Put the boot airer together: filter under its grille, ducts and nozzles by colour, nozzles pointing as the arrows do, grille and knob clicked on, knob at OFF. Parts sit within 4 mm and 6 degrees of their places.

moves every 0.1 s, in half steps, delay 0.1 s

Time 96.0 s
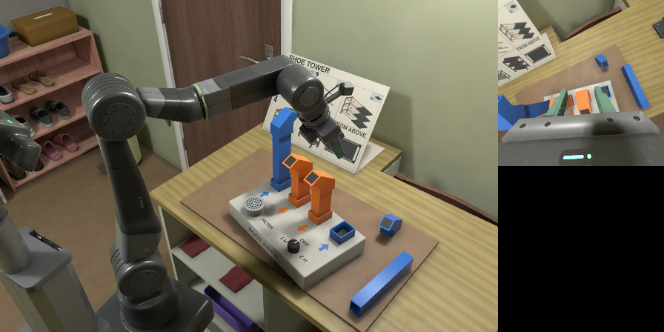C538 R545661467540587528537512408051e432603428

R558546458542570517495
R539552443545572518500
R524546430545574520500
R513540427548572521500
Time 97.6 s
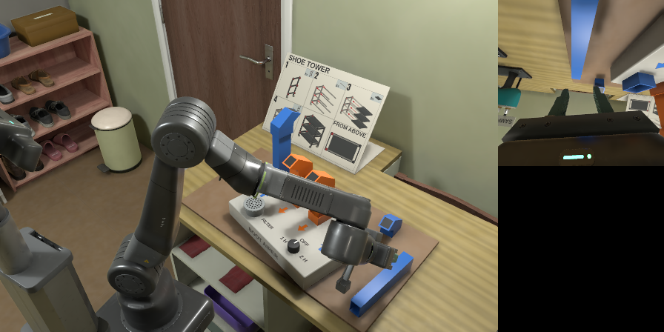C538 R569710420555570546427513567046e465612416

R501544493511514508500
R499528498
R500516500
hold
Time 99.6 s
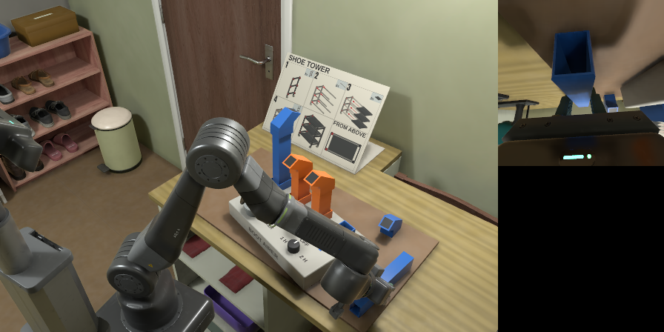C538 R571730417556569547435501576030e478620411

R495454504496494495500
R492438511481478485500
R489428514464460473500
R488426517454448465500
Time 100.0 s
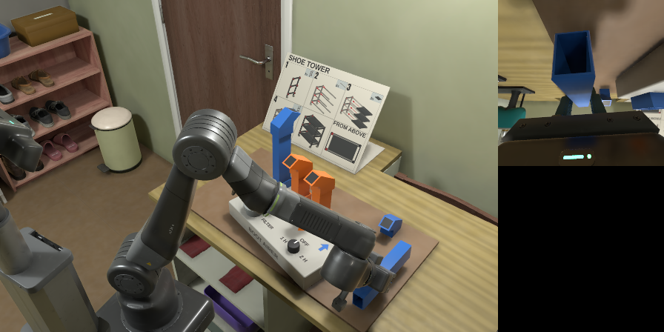C538 R570720419556569546427513568030e472616413

R486430518450442462500
R486436520448440461500
R486442520447438459500
R486446520447438459500
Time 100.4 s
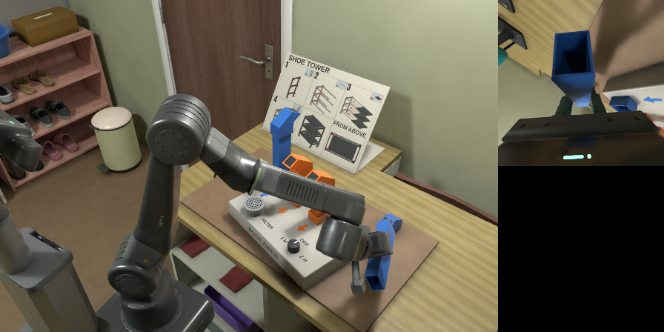C538 R567705423556570544418555518030e461610417

R486446520446438462500
R484448521446438462500
R485450523448436461500
R484450526446436462500
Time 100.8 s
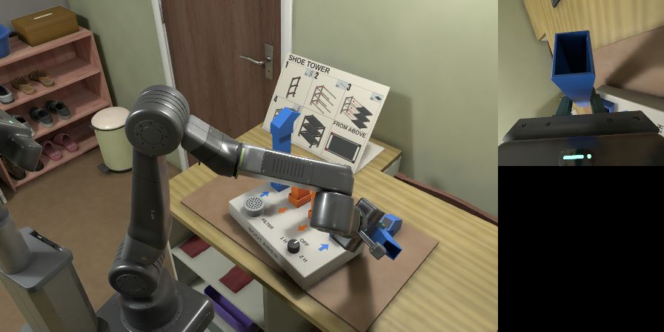C538 R564694427556571542445570456030e451607420

R481452529446436462500
R476454532447436464500
R474458537447436464500
R471466545447436464500
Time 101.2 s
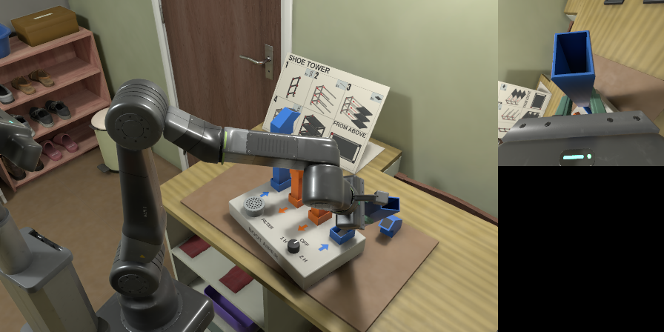C538 R559684434556572541497551414030e442604423

R465476551448438467500
R464490553455444471500
R467506550463454474500
R476522536474468484500
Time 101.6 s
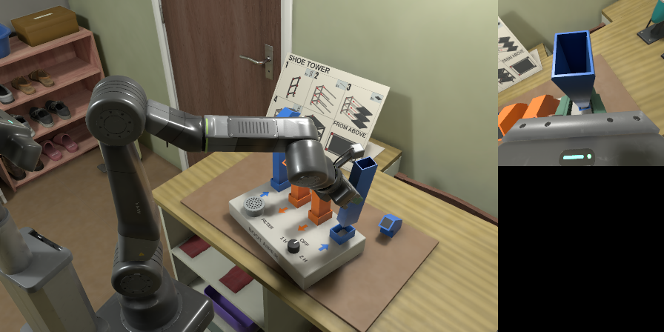C538 R552680445556573539546512412030e433603424

R486528520487482491500
R494522510494492496500
R497512504
hold
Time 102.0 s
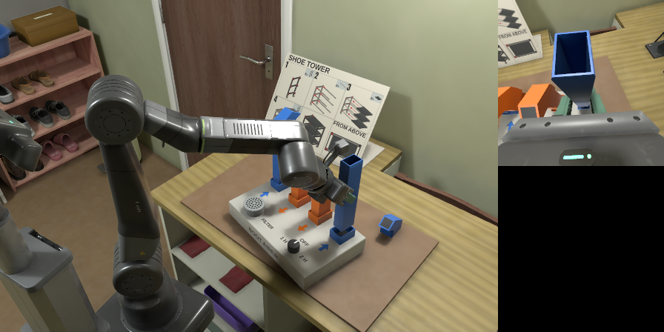C538 R550685449556573538557500418030e432603425

R497502499
hold
hold
hold
R498502501
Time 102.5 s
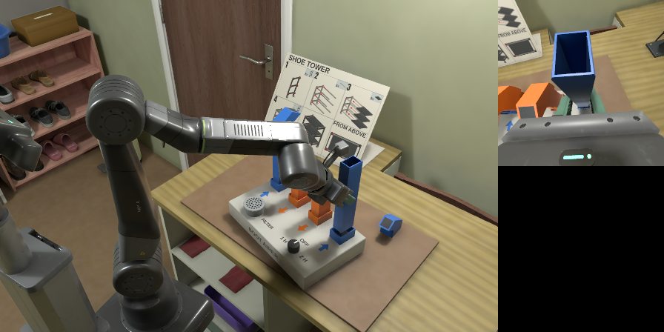C538 R550686449556573538556500417030e432603425

R498508501501500497500
R498512501
R500512500
R498518501
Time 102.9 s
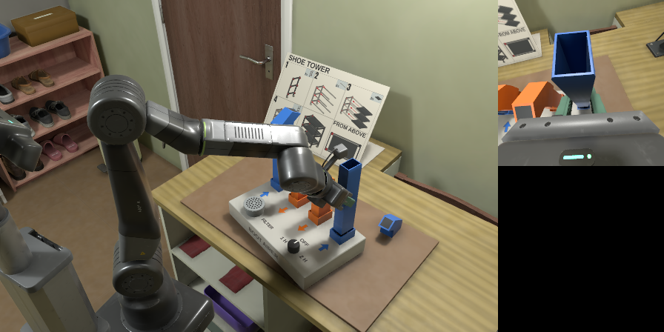C538 R550688449557573539557500417030e433603425

R498526501
R498530501500500500500
R501532502
R501534502497500504500
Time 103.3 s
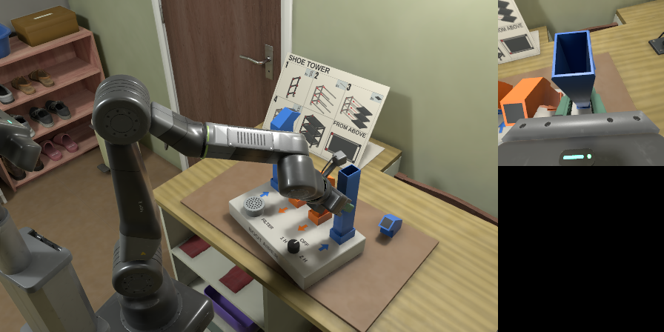C538 R550693449557572539556500417030e435603426

R502532504496500506500
R502528504
R502534504496500506500
hold
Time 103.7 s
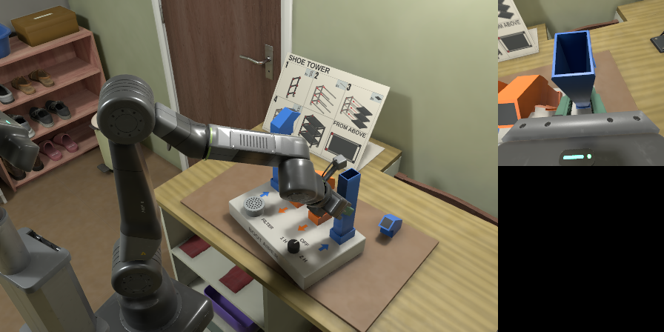C538 R550695449557573539556500417030e438603426

hold
R501516502497500504500
R498502501500500500513
R498500501
hold
